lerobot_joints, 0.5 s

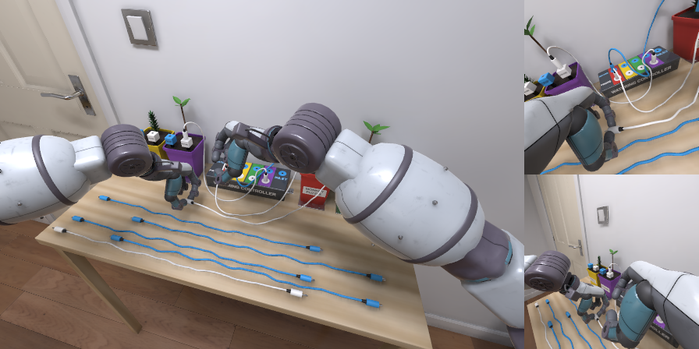R joints 115 28 -65 107 70 -57 60, 724 174 229, -14 56 -82, 88 45 16, 13, tips 24 35 133, 26 82 135, 8 54 92. L joints 118 65 -82 111 69 -70 57, 750 296 54, -14 -14 -98, -98 -10 15, 0, tips 22 -44 133, 34 -68 135, 9 -54 85. Torso joints 286. Base. Camera 334 -27 578, 74 18 -65, 25 -97 2
{"right_j1.pos": 114.8, "right_j2.pos": 28.1, "right_j3.pos": -65.4, "right_j4.pos": 107.2, "right_j5.pos": 69.8, "right_j6.pos": -57.3, "right_j7.pos": 60.5, "right_grip.pos": 11, "right_thumb_x.pos": 24.3, "right_thumb_y.pos": 34.7, "right_thumb_z.pos": 133.4, "right_index_x.pos": 26.0, "right_index_y.pos": 81.5, "right_index_z.pos": 135.1, "right_middle_x.pos": 8.0, "right_middle_y.pos": 54.0, "right_middle_z.pos": 92.4, "left_j1.pos": 118.5, "left_j2.pos": 64.9, "left_j3.pos": -81.6, "left_j4.pos": 111.1, "left_j5.pos": 68.6, "left_j6.pos": -70.5, "left_j7.pos": 57.4, "left_grip.pos": 0, "left_thumb_x.pos": 22.4, "left_thumb_y.pos": -44.1, "left_thumb_z.pos": 132.5, "left_index_x.pos": 33.7, "left_index_y.pos": -68.3, "left_index_z.pos": 135.1, "left_middle_x.pos": 8.6, "left_middle_y.pos": -53.8, "left_middle_z.pos": 85.4, "t1.pos": 285.5, "forward.pos": 0.0, "left.pos": 0.0, "turn_left.pos": 0.0}

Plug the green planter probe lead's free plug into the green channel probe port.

{"right_j1.pos": 113.7, "right_j2.pos": 24.2, "right_j3.pos": -66.7, "right_j4.pos": 105.1, "right_j5.pos": 66.7, "right_j6.pos": -56.6, "right_j7.pos": 61.1, "right_grip.pos": 11, "right_thumb_x.pos": 24.2, "right_thumb_y.pos": 35.2, "right_thumb_z.pos": 133.2, "right_index_x.pos": 25.9, "right_index_y.pos": 81.6, "right_index_z.pos": 134.7, "right_middle_x.pos": 7.9, "right_middle_y.pos": 54.0, "right_middle_z.pos": 92.5, "left_j1.pos": 115.7, "left_j2.pos": 61.7, "left_j3.pos": -75.5, "left_j4.pos": 96.7, "left_j5.pos": 102.9, "left_j6.pos": -74.1, "left_j7.pos": 44.0, "left_grip.pos": 0, "left_thumb_x.pos": 27.0, "left_thumb_y.pos": -59.1, "left_thumb_z.pos": 124.5, "left_index_x.pos": 30.1, "left_index_y.pos": -54.8, "left_index_z.pos": 126.6, "left_middle_x.pos": 8.7, "left_middle_y.pos": -54.1, "left_middle_z.pos": 79.9, "t1.pos": 285.3, "forward.pos": 0.0, "left.pos": 0.0, "turn_left.pos": 0.0}
